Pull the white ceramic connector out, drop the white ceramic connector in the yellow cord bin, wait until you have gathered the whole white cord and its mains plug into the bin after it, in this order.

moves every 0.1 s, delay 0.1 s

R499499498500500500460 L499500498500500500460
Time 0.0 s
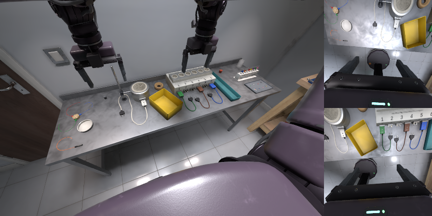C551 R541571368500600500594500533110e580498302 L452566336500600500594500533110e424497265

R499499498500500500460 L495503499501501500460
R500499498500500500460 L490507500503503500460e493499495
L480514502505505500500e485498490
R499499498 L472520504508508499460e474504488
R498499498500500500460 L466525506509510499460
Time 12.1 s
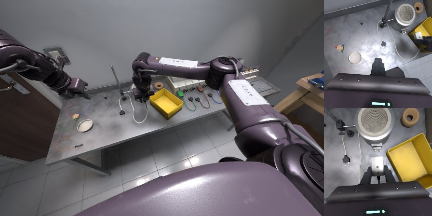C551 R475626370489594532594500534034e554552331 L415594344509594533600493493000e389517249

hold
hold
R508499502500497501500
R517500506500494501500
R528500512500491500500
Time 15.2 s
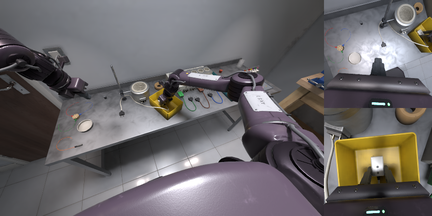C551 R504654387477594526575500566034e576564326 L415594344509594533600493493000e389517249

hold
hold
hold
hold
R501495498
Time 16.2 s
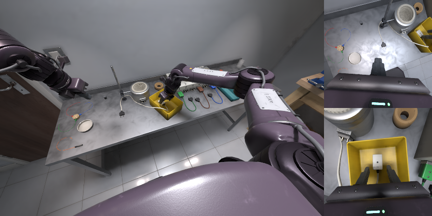C551 R506641384477594526575500566050e582558325 L415595344509594533600493493000e388517249

R505456486502499499500
R500456483505496497500
R494460480507494495500e502481499 Le502501505
R490466478509494494500
R490474480509495495500
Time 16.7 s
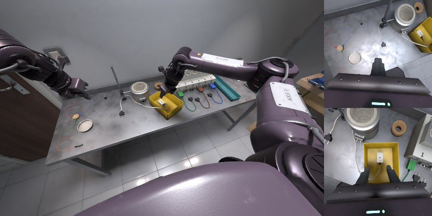C551 R505619375480592534570488571050e587548323 L415595344509594533600493493000e388517249

R492481486507496496500
R495489492504497497500
R498495496
hold
hold
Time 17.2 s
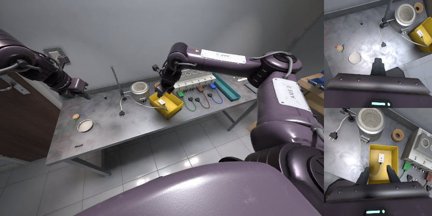C551 R503613371483590540566480573050e586546324 L415595345509594533600493493000e388517249

R501500499
R496502499499500500482 L500503501500499500500
R488506500497500500500 L500509506500497500500
R476512501494500500500 L501518513500495501500
R464517503491500500500 L500527519501493502500
R457523504489500500500 L500534524501492502500
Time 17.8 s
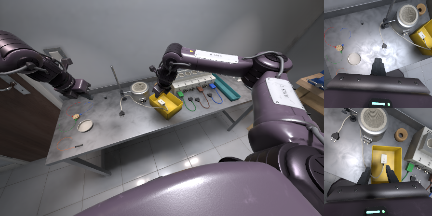C551 R495617372483593534566485574032e574548328 L415601349506594534600494498000e390521256

R455527503487499500500 L500537527501491501500e516517533
R461532502490499500500 L502538527502490501500e518519533
R471537503495500500500 L502538527502490502500e520523533
R483536503 L502537527502490502500e523527534
R493528502 L502537527502490502500
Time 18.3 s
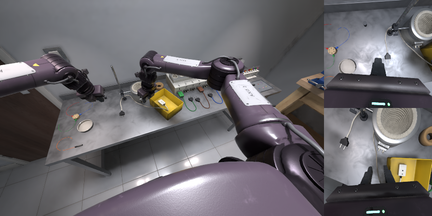C552 R475635374483597517565498576032e551556330 L415622364497593535599497516000e400531272

R499517501 L502537527502490502500e525539530
R501507500 L502535525502491502500
L501529520501492502500
L500520514501494502500
L501511508501497501500
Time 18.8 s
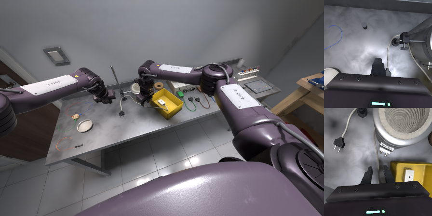C552 R473642375483597517565498576032e550558330 L416641378488593536595500532000e413548284

hold
L500499499
hold
hold
R500506500 L500505500
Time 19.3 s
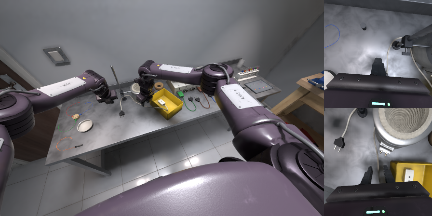C552 R474642375483597518565498576032e550558330 L416643379487592536594500534000e414549285

R498512501 L500512502
R497516502 L501517503
R497517502e488506498 L501518504
R497517501 L501518504501500500500
R498513502 L501518503
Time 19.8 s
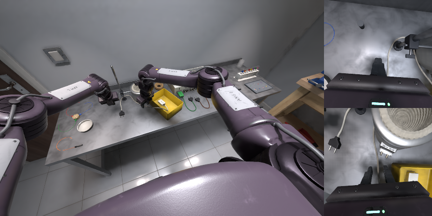C552 R472650376483597517565498576032e546561329 L416650382487592536594500534000e419557287

R499507500 L501516502
L501513501
L500506500
hold
R501500499
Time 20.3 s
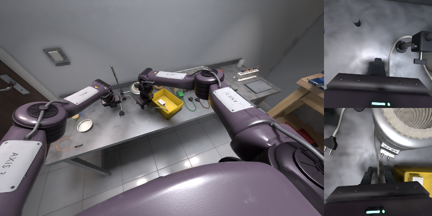C551 R471652377483597518565498576032e545562329 L416657384487592537594500534000e424562289

R501500499500500500468
hold
hold
hold
hold
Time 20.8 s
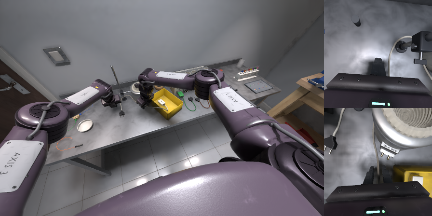C551 R471652377483597518565498576008e545562329 L416657384487592537594500534000e425562289

hold
hold
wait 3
R501492495501500500500
R503484490
R507477484502500499500
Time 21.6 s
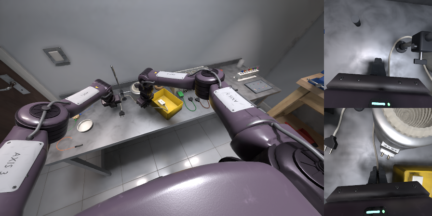C551 R472650376483597519565497576005e548561330 L416657384487592536594500534000e425562289

R510475479502501499500
R512476475502501499500
R514479473502500499500
R517481472e521489500
R521483473501500498500e520490499
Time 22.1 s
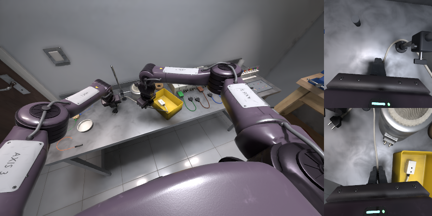C551 R478638363484596523566493575005e560555331 L416657384487592537594500534000e425562289

R525485478502500498500e523491498
R529488483503501499500e525484497
R535491488502501498500e527487495
R538493493502500498500e530493493
R538495497503500498500e530495491
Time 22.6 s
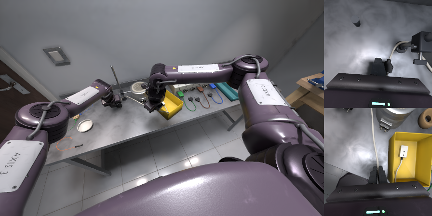C551 R493631354487595527566488574005e576550328 L416657384487592537594500534000e425563289

R538496498503501498500
R538496498503501498500
R539496497503500498500
R537496498503500498500
R537496499503501498500
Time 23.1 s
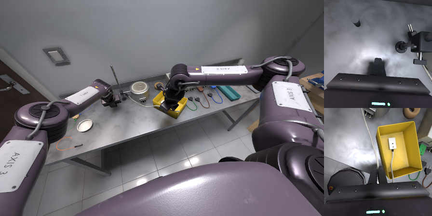C551 R514629353489594533566482573005e594549319 L415657384487592537594500534000e424562289

R537496499503501498500
R535496498503500499500
R529497498502500499500
R522497498502500499500
R511498499 L501501497500500500500
